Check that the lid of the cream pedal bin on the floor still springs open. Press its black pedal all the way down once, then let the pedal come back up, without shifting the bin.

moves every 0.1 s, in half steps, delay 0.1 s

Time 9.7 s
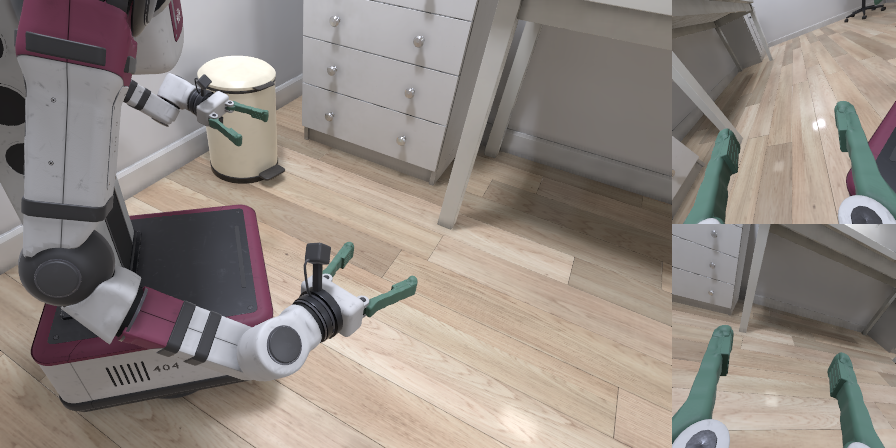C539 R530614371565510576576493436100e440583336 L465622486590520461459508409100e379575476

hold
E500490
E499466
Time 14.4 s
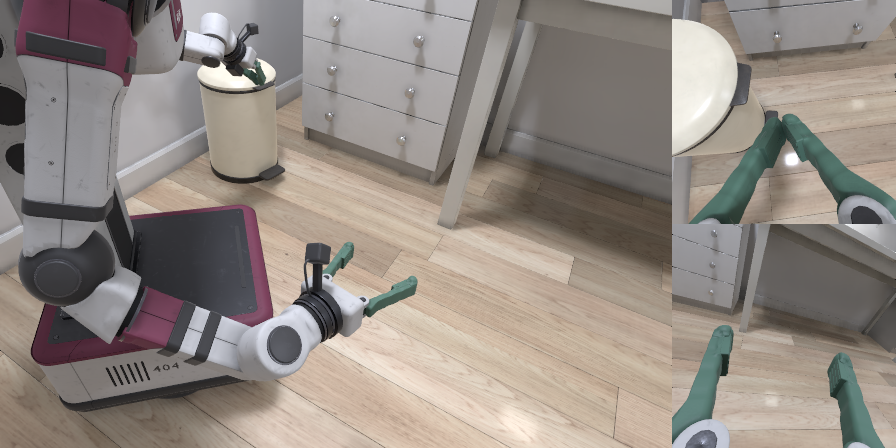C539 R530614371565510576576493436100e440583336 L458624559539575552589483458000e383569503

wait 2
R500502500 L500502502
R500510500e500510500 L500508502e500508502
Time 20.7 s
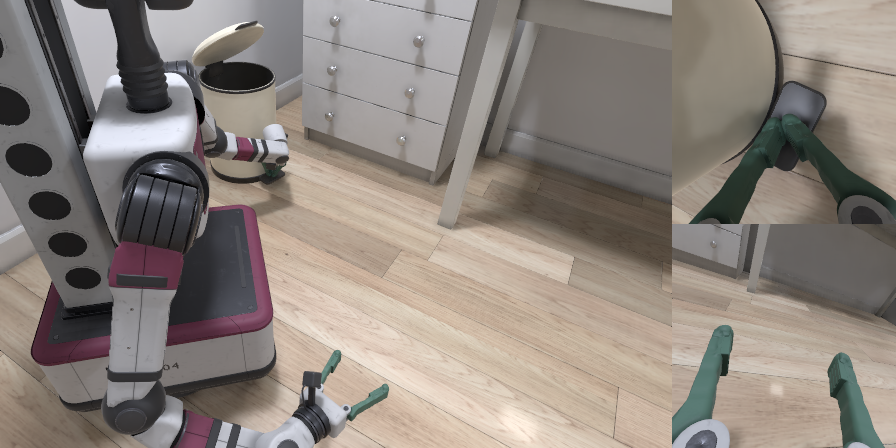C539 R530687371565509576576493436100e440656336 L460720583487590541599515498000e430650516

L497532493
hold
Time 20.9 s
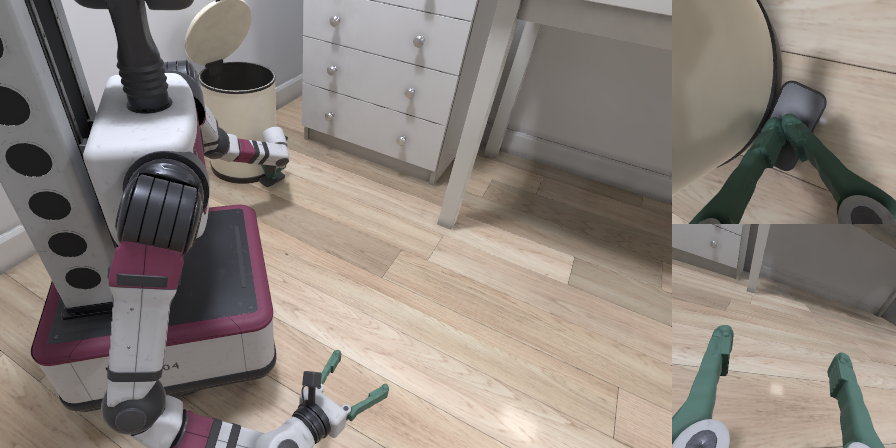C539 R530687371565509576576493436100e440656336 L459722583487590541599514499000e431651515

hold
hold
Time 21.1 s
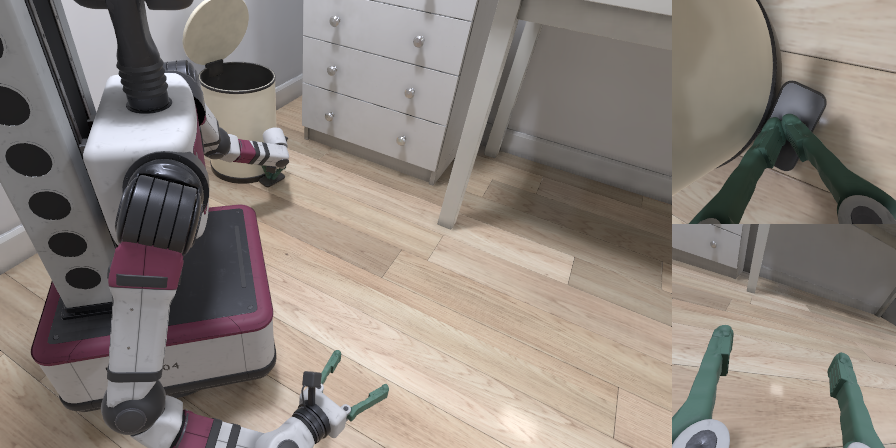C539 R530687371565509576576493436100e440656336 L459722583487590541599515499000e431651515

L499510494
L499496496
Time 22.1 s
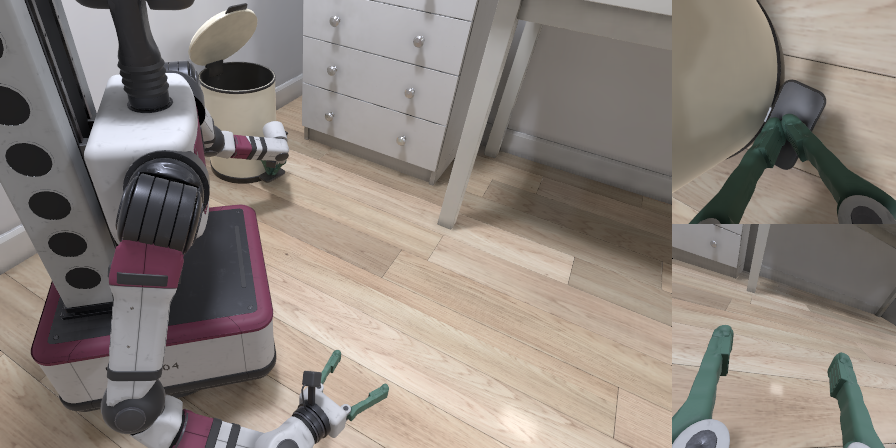C539 R530686371565510576576493436100e440656336 L460717583487591540599514499000e427649517

L502484502
L500474502500500500540
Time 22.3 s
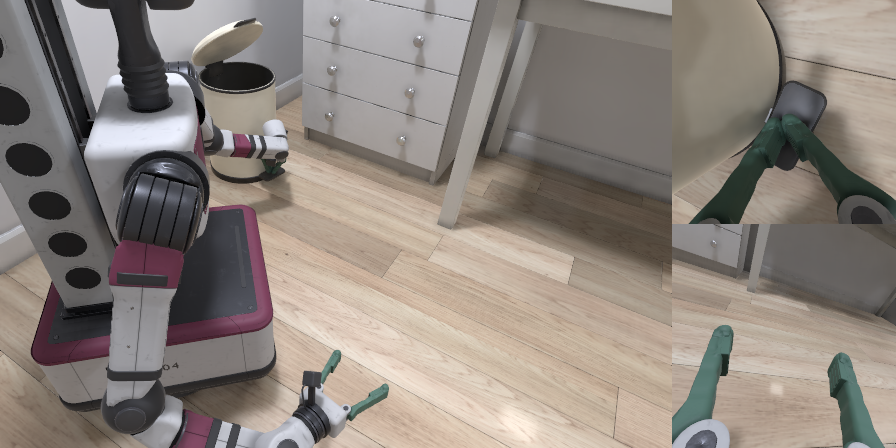C539 R530686371565510576576493436100e440656336 L460715583487591540599514499000e426649517

L501458496500500500540
L502444486500500500540
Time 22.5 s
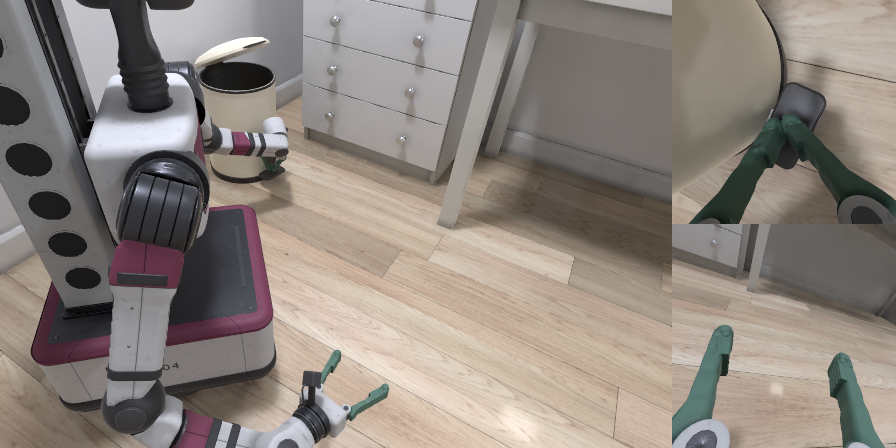C539 R530686371565510576576493436100e440656336 L460713583487591540599514499000e425648518

L507432471498500500540
L507424457498500500540
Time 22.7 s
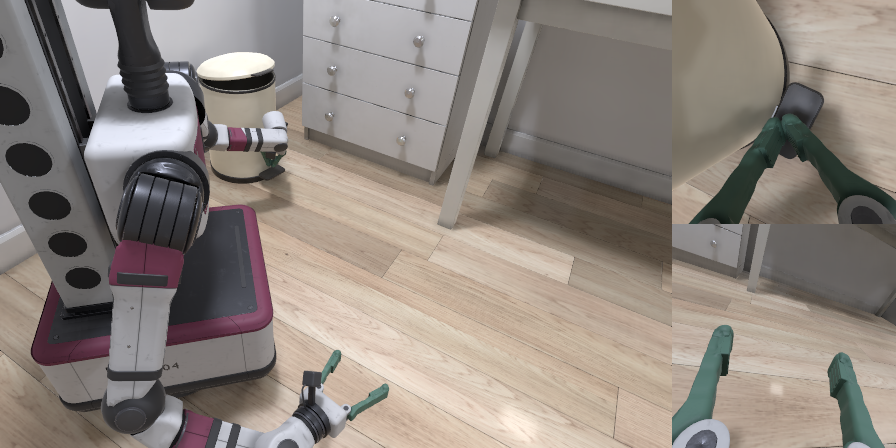C539 R530686371565510576576493436100e440656336 L460706582488591541599514499001e421647520

L509424445498500502540
L510430439498500502540
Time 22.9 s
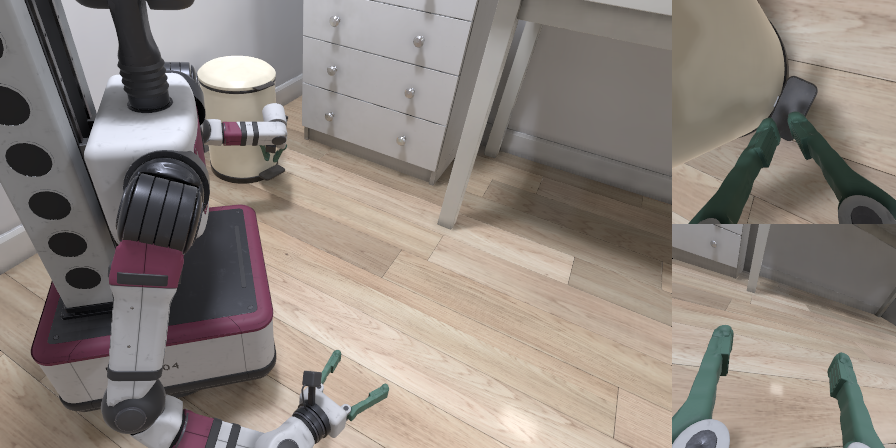C539 R530686371565510576576493436100e440656336 L461698577488591540599514499015e416644521

L509444445498500502540
L507460459498500502540
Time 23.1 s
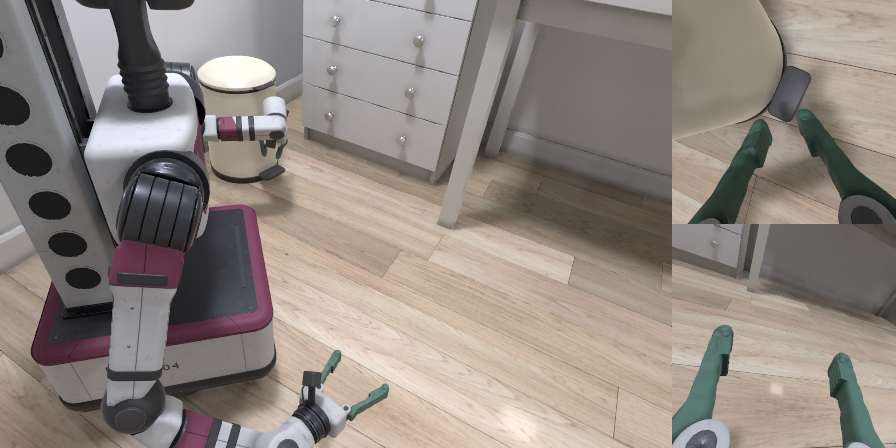C539 R530687371565510576576493436100e440656336 L462690570488591540599514498033e413643522

L504482476498500500540
L503496492498500500540
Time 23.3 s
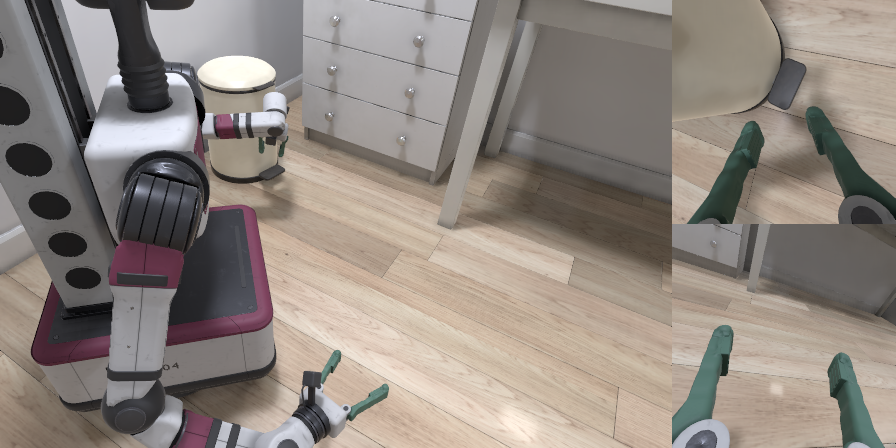C539 R530687371565510576576493436100e440656336 L463685566488591540599514498051e412642522

L500500500498498502540
L500500500
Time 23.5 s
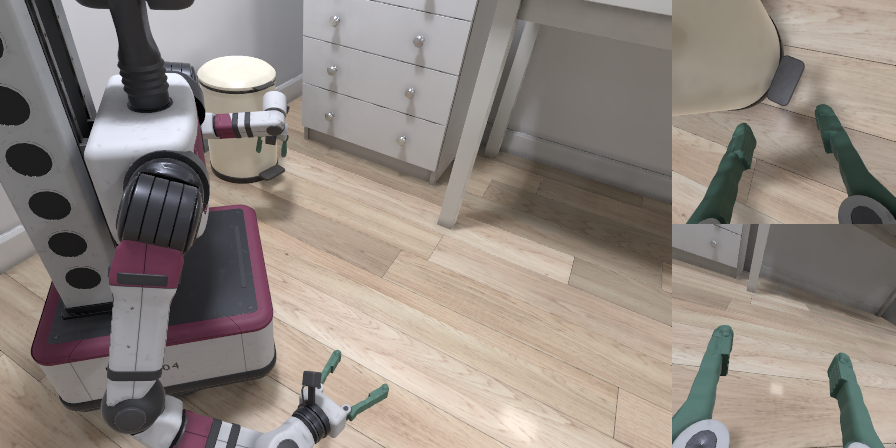C539 R530687371565510576576493436100e440656336 L463685565488591540599514498069e412642522

L500500500500500500500
hold
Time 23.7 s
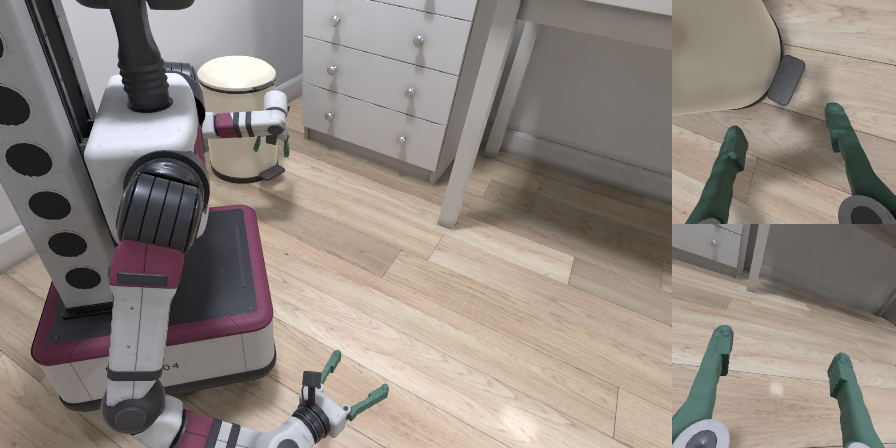C539 R530687371565510576576493436100e440656336 L463685565487591539599515498087e413642523

hold
hold
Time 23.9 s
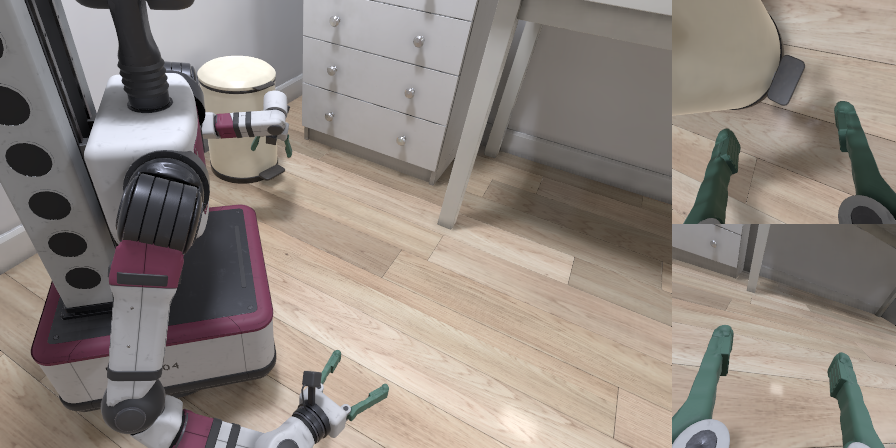C539 R530687371565510576576493436100e440656336 L463685565487591539599514498100e412642522

hold
hold
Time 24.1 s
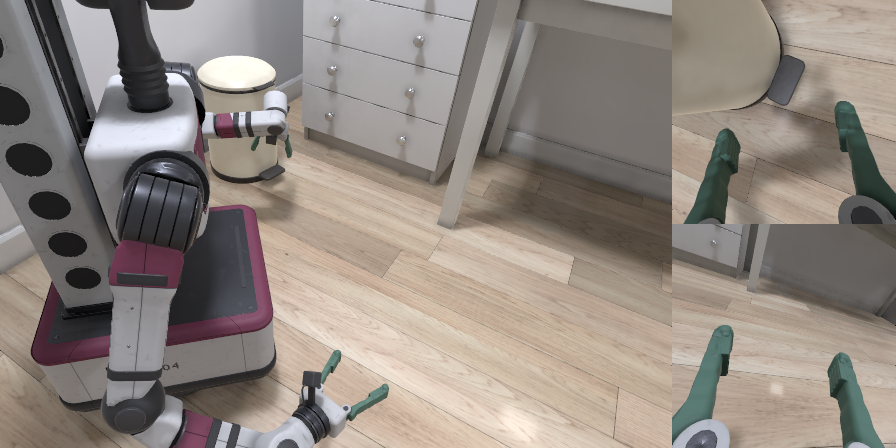C539 R530687371565510576576493436100e440656336 L463685565487591539599514498100e412642522

hold
hold
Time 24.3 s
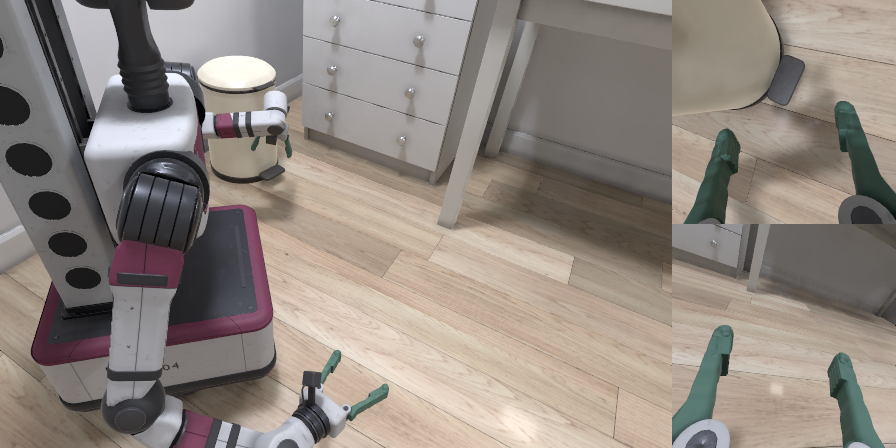C539 R530687371565510576576493436100e440656336 L463685565487591539599514498100e412642522

hold
hold
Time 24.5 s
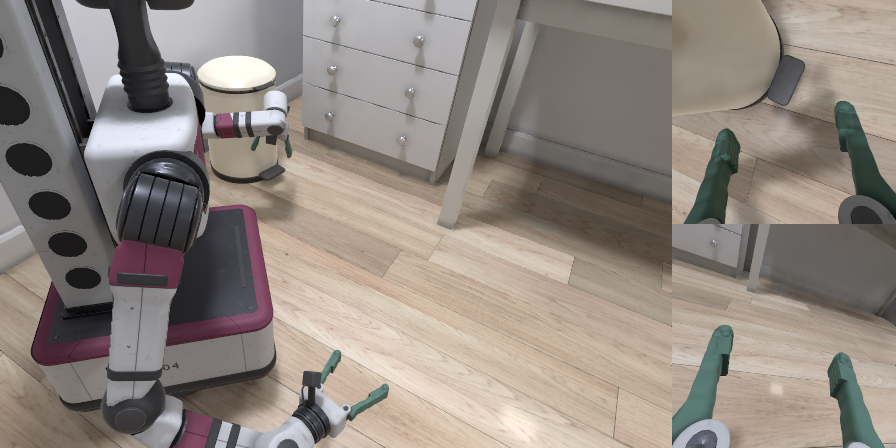C539 R530687371565510576576493436100e440656336 L463685565487591539599514498100e412642522

hold
hold
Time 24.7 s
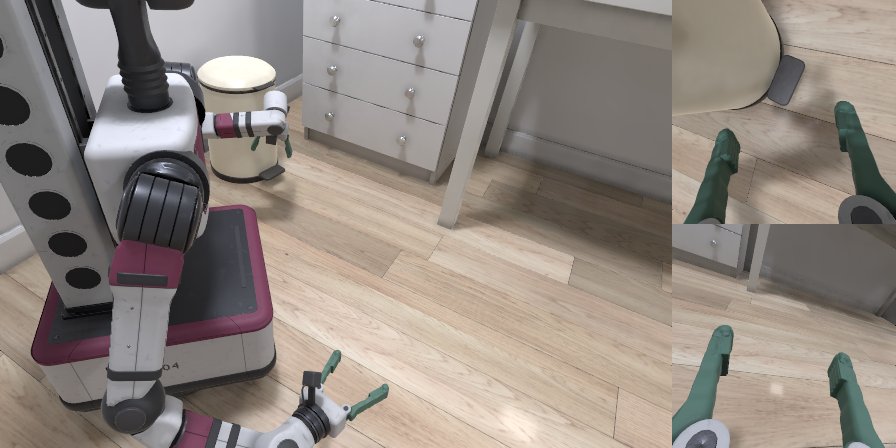C539 R530687371565510576576493436100e440656336 L463685565487591539599514498100e412642522

done
